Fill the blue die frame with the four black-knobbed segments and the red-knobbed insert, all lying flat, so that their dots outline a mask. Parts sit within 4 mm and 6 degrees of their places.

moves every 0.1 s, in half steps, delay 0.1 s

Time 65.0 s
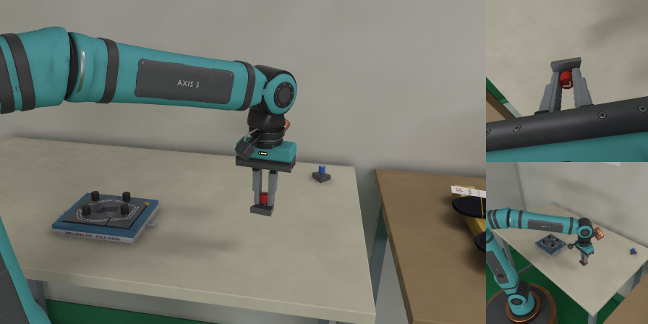C523 R502610456501600500401501516017

R350498534499410503500
R350498534501410502500
R350500534502410504500
R352500533502412504500
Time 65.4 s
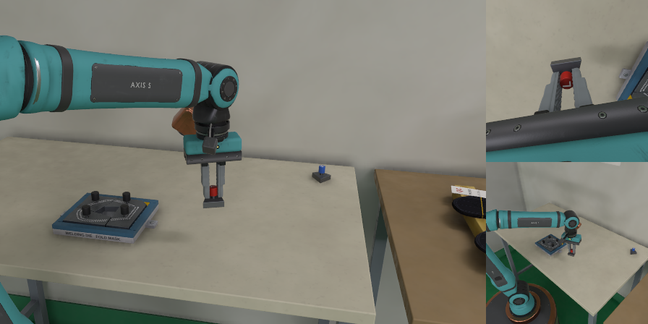C523 R475610463502600500408501462017

R354500534499414503500
R358498532499416503500
R360498531499418503500
R362500530501418502500
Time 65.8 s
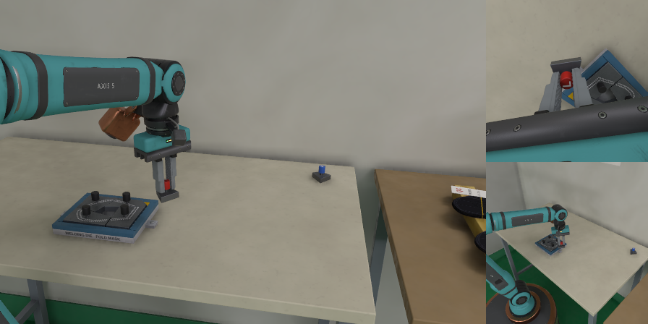C523 R450610468501600499439500420017

R360498531501416502500
R368504529501422502500
R384512526499432503500
R416532520499450503500
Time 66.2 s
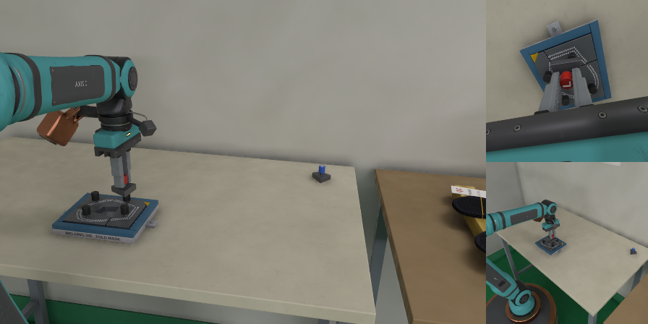C523 R427611474502600500483500401017

R452554512499470503500
R480562505
R494554501
R497534499
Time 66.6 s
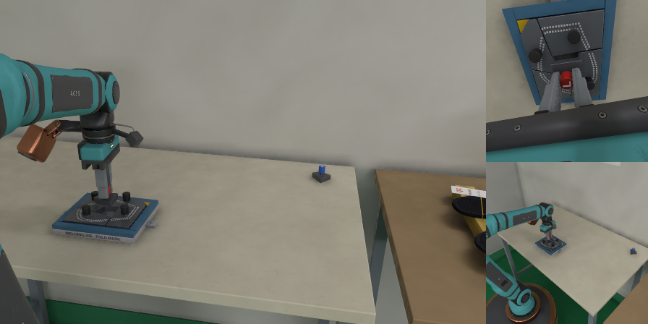C523 R420621475501600500496500400017

hold
hold
hold
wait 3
R501498497
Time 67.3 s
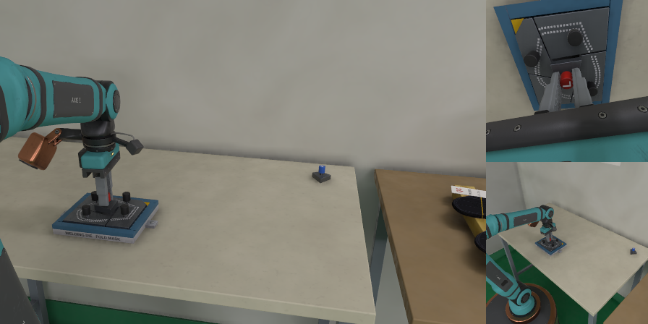C523 R420623475500600500496500400017

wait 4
R499502498
R499506498
R499510498
R499510498
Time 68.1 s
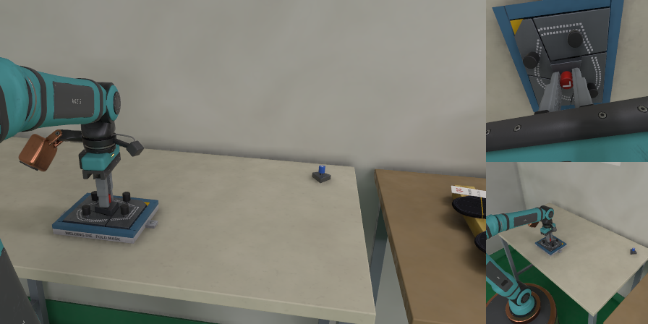C523 R420624475500600500496500400017

R499510498
R499510498
R501510497
R501508497
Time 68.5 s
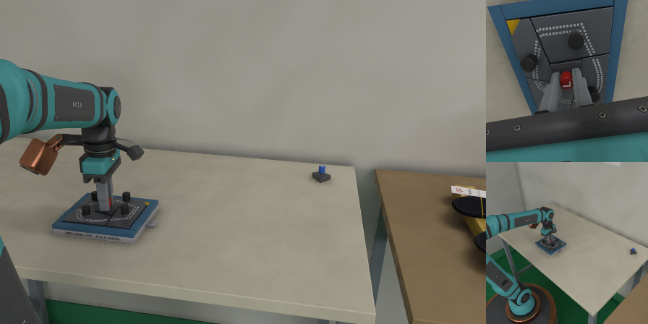C523 R420627475500600500496500400017

hold
hold
R499500498500500500515
hold
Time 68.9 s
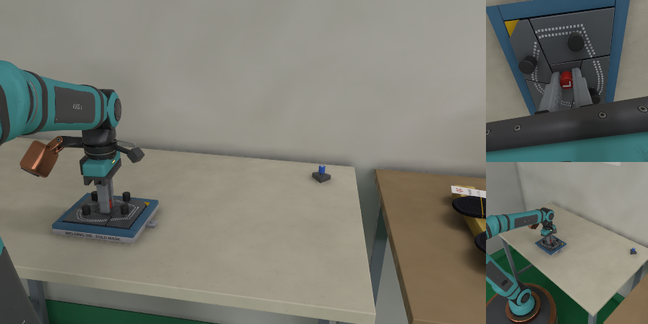C523 R421627475500600500496500400030

hold
hold
R499494498
R499480498
R502458499
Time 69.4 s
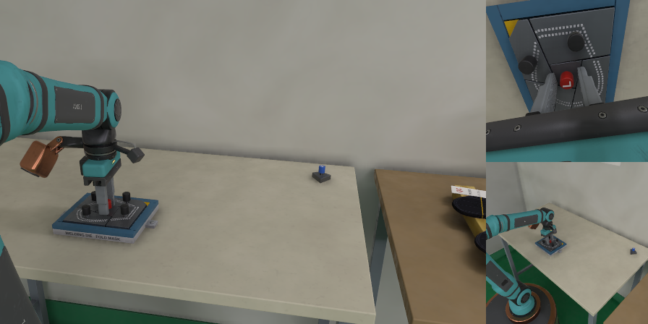C523 R421627475500600500496500400032

R506426499
R516400497500500500540
R530386497500500500540
R539390497500500500540
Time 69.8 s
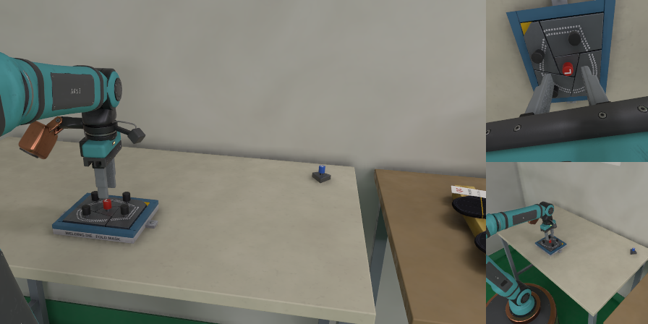C523 R423611475500600500496500400064

R539414497500500500540
R531440496500500500538
R519468498
R508486498
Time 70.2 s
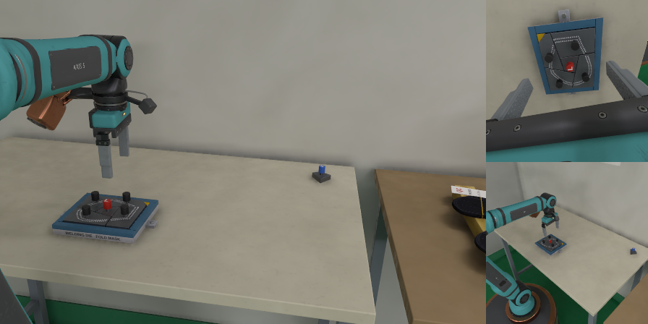C523 R429599475500600500496500400110

hold
hold
hold
hold
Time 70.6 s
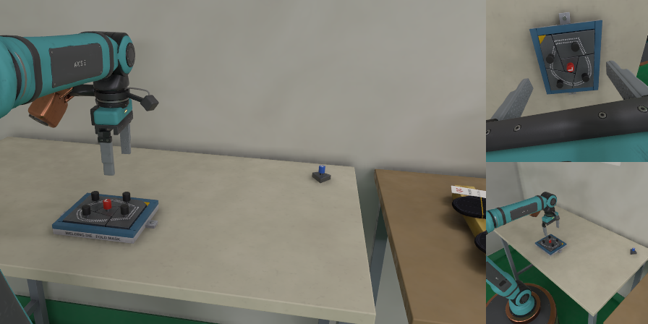C523 R429599475500600500496500400110

hold
hold
hold
hold
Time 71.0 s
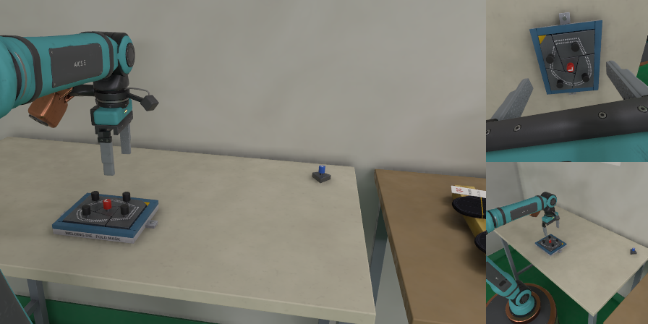C523 R429599475500600500496500400110

done
